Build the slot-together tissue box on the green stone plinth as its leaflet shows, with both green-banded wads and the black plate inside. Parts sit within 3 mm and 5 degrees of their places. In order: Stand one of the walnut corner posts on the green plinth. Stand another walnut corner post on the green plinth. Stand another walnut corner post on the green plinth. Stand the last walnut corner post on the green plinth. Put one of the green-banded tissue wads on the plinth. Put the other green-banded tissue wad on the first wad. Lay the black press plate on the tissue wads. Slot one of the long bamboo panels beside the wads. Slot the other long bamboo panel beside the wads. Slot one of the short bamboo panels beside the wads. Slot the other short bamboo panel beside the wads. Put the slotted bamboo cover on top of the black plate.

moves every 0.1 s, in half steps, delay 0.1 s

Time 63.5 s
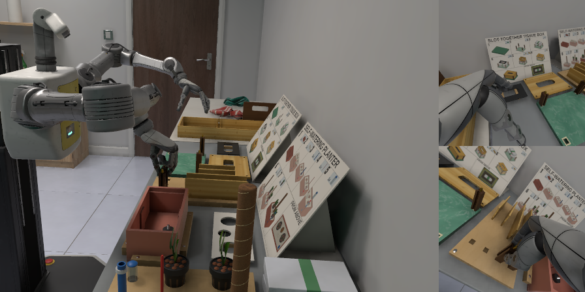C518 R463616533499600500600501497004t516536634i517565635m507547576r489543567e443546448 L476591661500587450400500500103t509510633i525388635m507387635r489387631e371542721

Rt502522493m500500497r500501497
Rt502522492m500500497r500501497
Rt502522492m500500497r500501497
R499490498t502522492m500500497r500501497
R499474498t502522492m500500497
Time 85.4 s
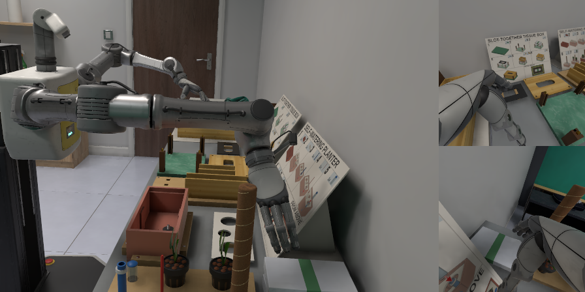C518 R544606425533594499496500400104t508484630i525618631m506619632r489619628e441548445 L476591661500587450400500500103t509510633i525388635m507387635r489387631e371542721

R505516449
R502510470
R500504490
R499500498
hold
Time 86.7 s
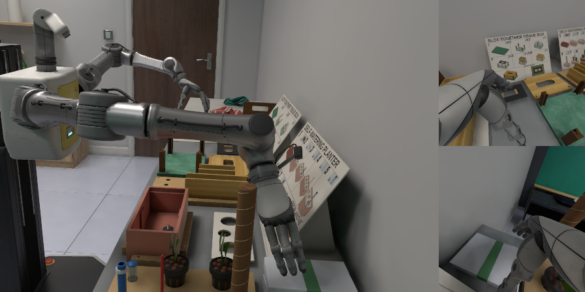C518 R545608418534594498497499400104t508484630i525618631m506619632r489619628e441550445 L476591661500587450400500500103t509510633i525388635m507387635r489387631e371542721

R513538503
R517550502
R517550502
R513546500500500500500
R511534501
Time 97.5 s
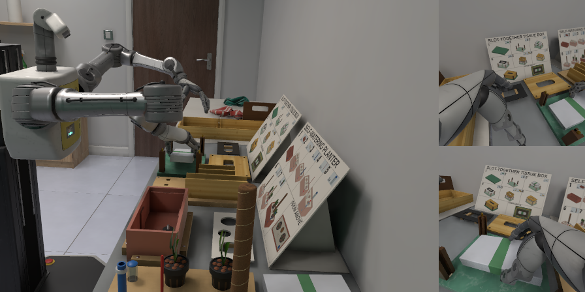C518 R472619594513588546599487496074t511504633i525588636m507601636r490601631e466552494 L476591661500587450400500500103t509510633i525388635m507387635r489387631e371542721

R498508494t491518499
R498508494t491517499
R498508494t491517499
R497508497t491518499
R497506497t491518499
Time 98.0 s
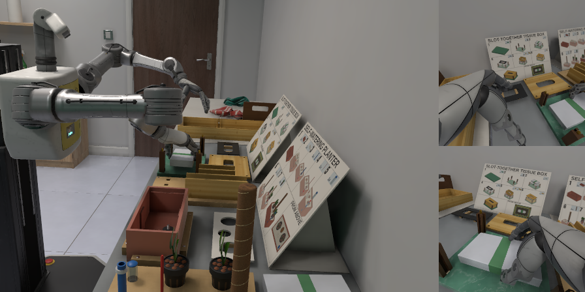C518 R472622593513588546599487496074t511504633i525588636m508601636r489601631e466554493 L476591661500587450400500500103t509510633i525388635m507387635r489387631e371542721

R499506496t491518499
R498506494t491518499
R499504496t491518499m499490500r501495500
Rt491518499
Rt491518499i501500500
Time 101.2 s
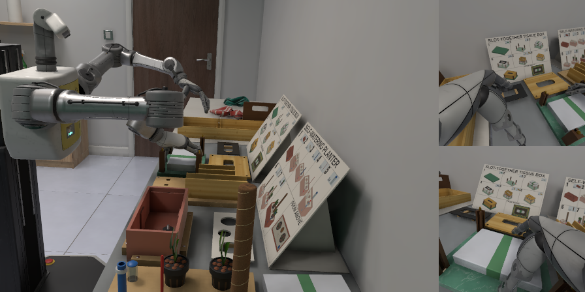C518 R472624593518588544598483495104t508485630i525615634m507621631r489621627e467556496 L476591661500587450400500500103t509510633i525388635m507387635r489387631e371542721

Ri500505498m500497502r500498501
Rr500497502
R497496497i500504498
R497480497i500502499
R499460498
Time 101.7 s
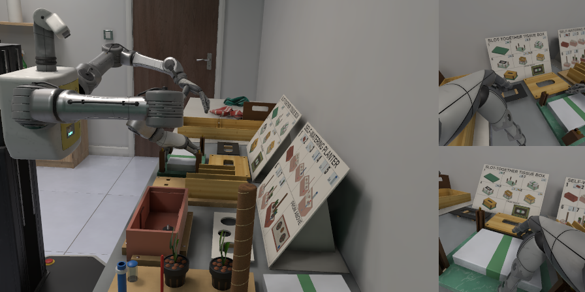C518 R472624593518588544598483495104t508486631i525617633m507617633r489618629e467556496 L476591661500587450400500500103t509510633i525388635m507387635r489387631e371542721

R499444498
R497438497t500499499i500505497m500501499r500501499
R501430489t500497498i500506496m500503498r500503498
R508428478
R516426456500504500500
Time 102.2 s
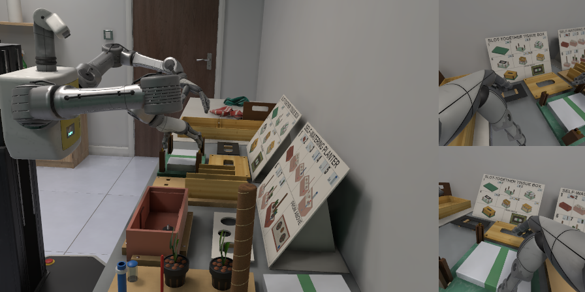C518 R472608591518588544598483494104t508484629i525617633m507619631r489619628e465546493 L476591661500587450400500500103t509510633i525388635m507387635r489387631e371542721

R525430436500508500500
R531440421501514502500e463458419
R533448414501516502500e457462419
R535456410501520502500
R537462406503522503500
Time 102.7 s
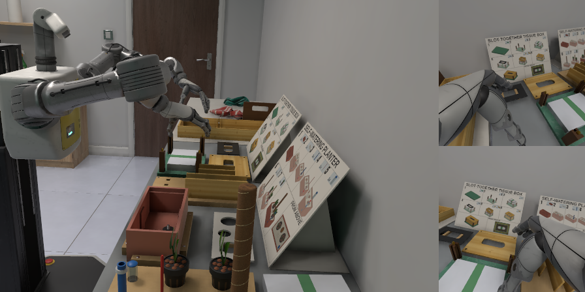C518 R481591570523588543597484482104t508483629i525618633m507620631r489621627e453532469 L476591661500587450400500500103t509510633i525388635m507387635r489387631e371542721

R539468405501524504500
R537474403501526504500
R537476403501530504500
R536478404501530504500
R536480401500532503500
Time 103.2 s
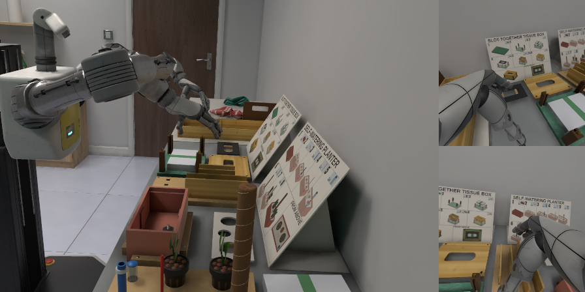C518 R492584545529588538590488458104t508483629i525618633m507620631r489621627e441530452 L476591661500587450400500500103t509510633i525388635m507387635r489387631e371542721

R536484401500532503500e460494460
R538486400503534503500e461494465
R536488401503534503500
R536488401501534504500
R535492400501534504500
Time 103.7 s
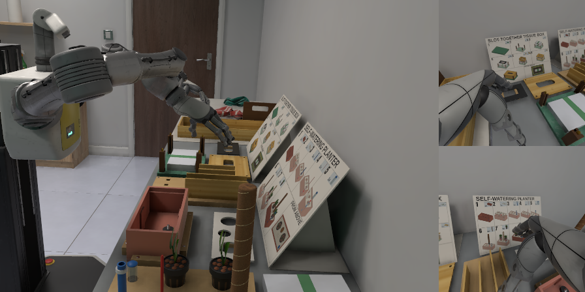C518 R501581521536588530575492435104t508483629i525618633m507620631r489621627e432529443 L476591661500587450400500500103t509510633i525388635m507387635r489387631e371542721

R535494400501534504500
R536496401501534504500
R536498401501534504500
R534502403500532503500
R534504403500530503500e494506492
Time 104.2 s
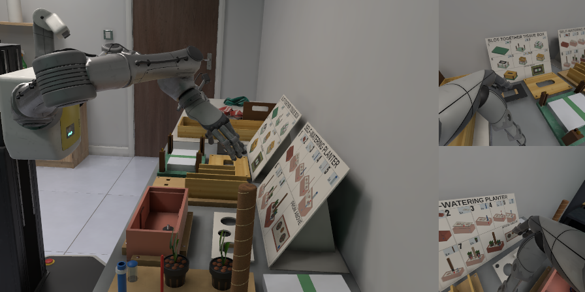C518 R511580494539590520552497415104t508483629i525618633m507620631r489621627e425531437 L476591661500587450400500500103t509510633i525388635m507387635r489387631e371542721

R536504401501530502500e496504495
R536508401501528502500e500508497
R536512401500526503500e504512499
R537514403500524503500e508512501
R539518405501522502500e508514501
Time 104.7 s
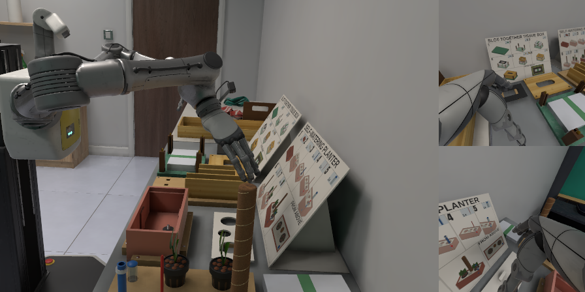C518 R523583464540591510527499404104t508483629i525618633m507620631r489621627e424533435 L476591661500587450400500500103t509510633i525388635m507387635r489387631e371541721

R540522406500520500500e514516504
R540526406500516500500
R542528409500510500500
R542532409499506498500
R545536412
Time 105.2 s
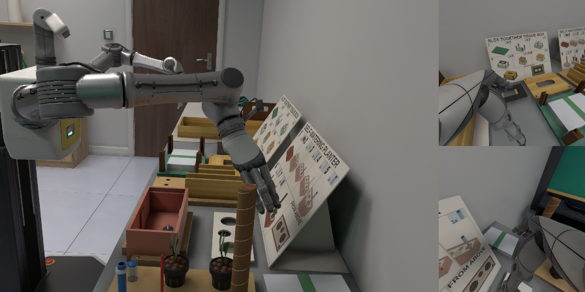C518 R533590441539592507515501401104t508483629i524618633m507620631r489621627e426537435 L476591661500587450400500500103t509510633i525388635m507387635r489387631e371542721

R545540415
R545546419
R546550424
R542552435
R537552450
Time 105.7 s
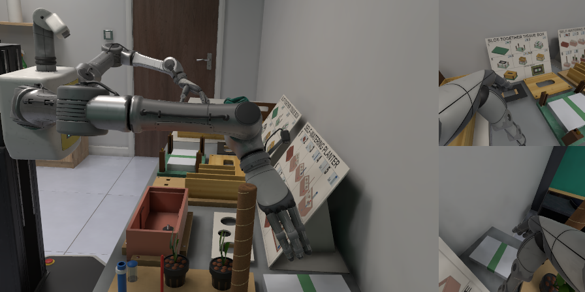C518 R545602419539592506514501401104t508483629i524618633m507620631r489621627e433546438 L476591661500587450400500500103t509510633i525388635m507387635r489387631e371542721

R525546470
R514536486
R507518497
hold
hold
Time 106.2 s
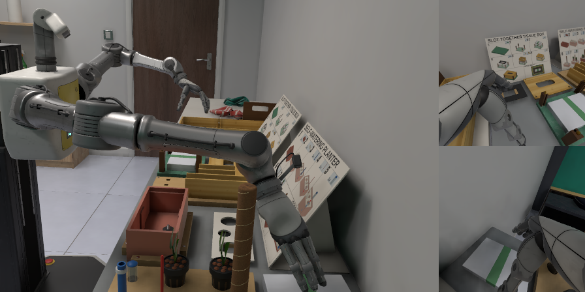C518 R550612413540591506514500401104t508483629i524618633m507620631r489621627e439554443 L476591661500587450400500500103t509510633i525388635m507387635r489387631e371541721

hold
hold
hold
R498498504
hold
R497498503
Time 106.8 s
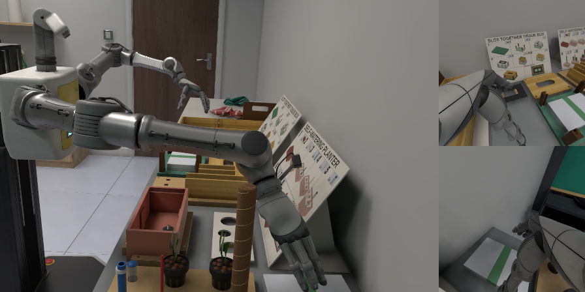C518 R550612413540591506514500401104t508483629i524618633m507620631r489621627e439554443 L476591661500587450400500500103t509510633i525388635m507387635r489387631e371542721

hold
hold
R501514502
R506532501
R510544502500502503500
R510548502
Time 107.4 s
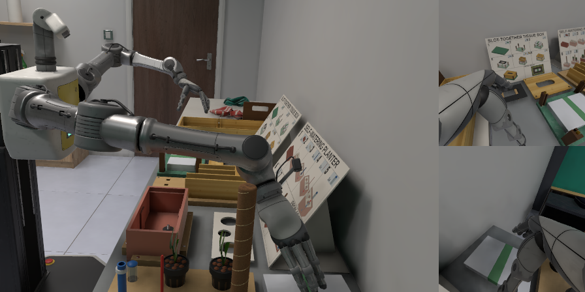C518 R551615414540591506514500401104t508483629i524618633m507620631r489621627e441556444 L476591661500587450400500500103t509510633i525388635m507387635r489387631e371542721

R508548504500500500500
R507544502
R506538501
R506530501
R501516502
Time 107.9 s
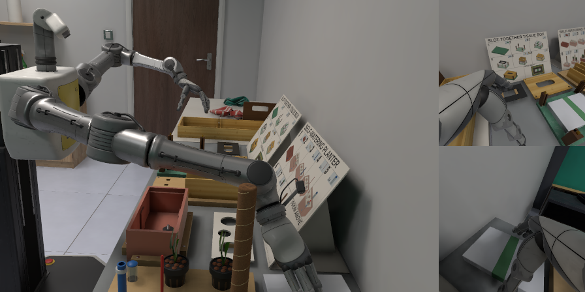C518 R554628414539592506514500401104t508483629i524618633m507620631r489621627e445564449 L476591661500587450400500500103t509510633i525388635m507387635r489387631e371541721

hold
hold
hold
Rt500501501i500493503m500499501r500499501
Rt500504503i500489503m500495503r500495503
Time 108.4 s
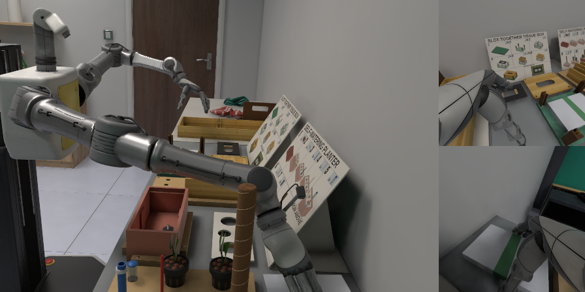C518 R555630414539592506514500401104t508483629i524616633m507620631r489620627e446565449 L476591661500587450400500500103t509510633i525388635m507387635r489387631e371541721

Rt500505503i500492502
Rt501505503i500502500m500495503r500495503
Rt500501500m500495502r500495502
Rm500495501r500495501
Rm500495501r500495500
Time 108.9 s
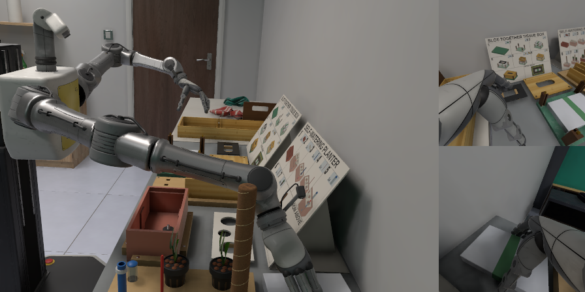C518 R555630414539592506514500401104t508485631i524611635m506613635r489613631e446565449 L476591661500587450400500500103t509510633i525388635m507387635r489387631e371541721

Rt499489495m500495500r500495500
Rt498485493m500495500r500495500
Rm500496500r500495500
Rm500495500r500495500
Rm500495500r500495500
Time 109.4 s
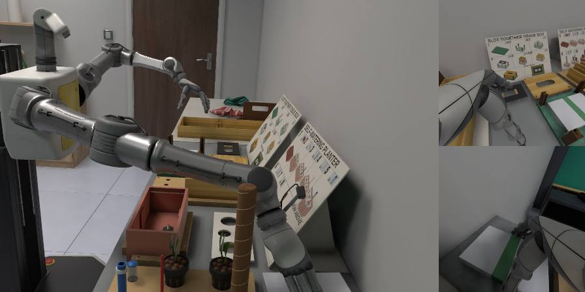C518 R555630414539592506514500401104t506470624i524612635m506605635r489604631e446565449 L476591661500587450400500500103t509510633i525388635m507387635r489387631e371541721

Rm500495500r500495500
Rm500495500r500495500
Rm500495500r500495500
Rm500495500r500495500
Rm500495500r500495500
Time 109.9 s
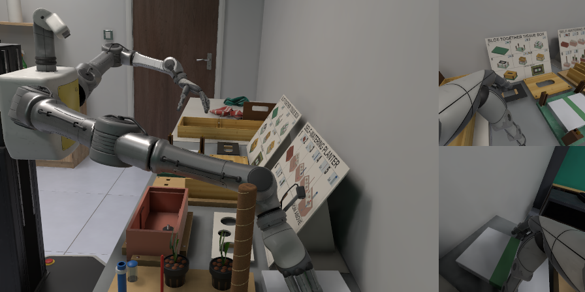C518 R555630414539592506514500401104t506470623i524612635m506598635r489596631e446565449 L476591661500587450400500500103t509510633i525388635m507387635r489387631e371541721

Rm500495500r500495500
Rm500495500r500495500
Rm500495500r499495500
Rm500495500r499495500
Ri500499501m501500500r500499500
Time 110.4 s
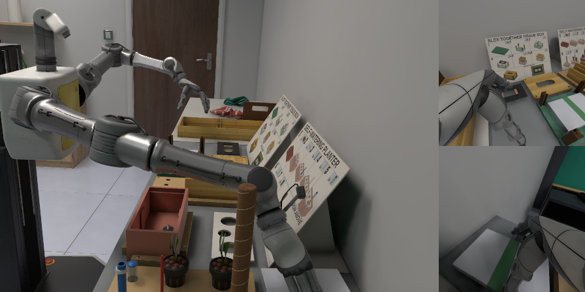C518 R555630414539592506514500401104t506469623i524612635m506590636r488588631e446565449 L476591661500587450400500500103t509510633i525388635m507387635r489387631e371541721

Rt500507504i500494502m500499500r500507500
Rt499514506i500489502m500497499
Rt499517507i500489502m500494499r500505500
Rt498511505i500494501m500491499r501500500
Rt497507503m500487498r500498500
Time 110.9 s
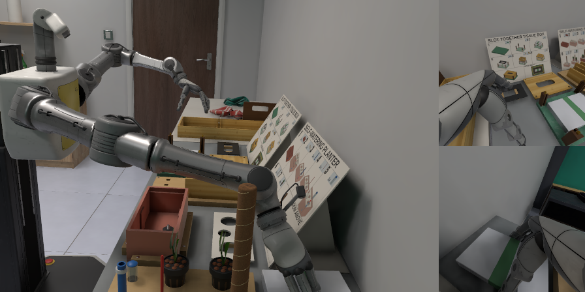C518 R555630414539592506514500401101t507478628i524598638m507594636r489595631e446565449 L476591661500587450400500500103t509510633i525388635m507387635r489387631e371541721

Rt497510503i500493498m500480497r500497500
Rt498517503r500497500
Rt498517503r500497500
R500496500t497514502r500497500
R499490498t496511501i500495500m499484498
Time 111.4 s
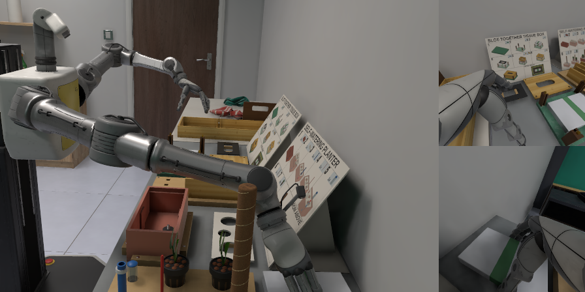C518 R555630414539592506514501401091t508485630i524594637m507591636r489591631e446565449 L476591661500587450400500500103t509510633i525388635m507387635r489387631e371542721

R497486500t496509501m499482497r500497500
R496480501t495508500
R494470502t495507500r500497500
R494462502t494507500r500497500
R494456502t494507501
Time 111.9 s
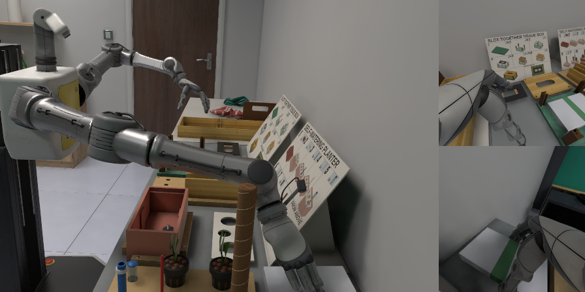C518 R554625414539592506514500401086t509487630i524591637m507587636r489587631e445563449 L476591661500587450400500500103t509510633i525388635m507387635r489387631e371541721

R493454501t494507501r500497500
R493458501t494510501i500497499m500484496
R496464501t494511501i500496499m500483496
R496480501t494511501r500497500
Rt494510501
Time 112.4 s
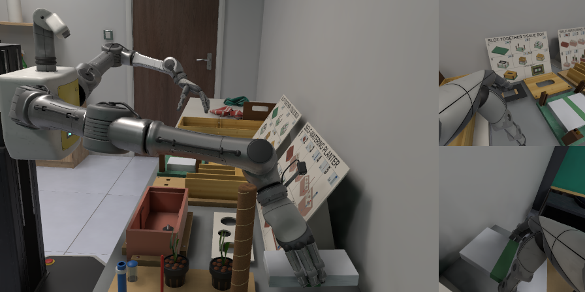C518 R553615414539592506514500401083t509488631i524589636m507586636r489585631e443557446 L476591661500587450400500500103t509510633i525388635m507387635r489387631e371541721

Rt494510501
Rt494510501
R497492500t494510500
R494476499t494509500
R493454501t494509500
R487430500t494509501
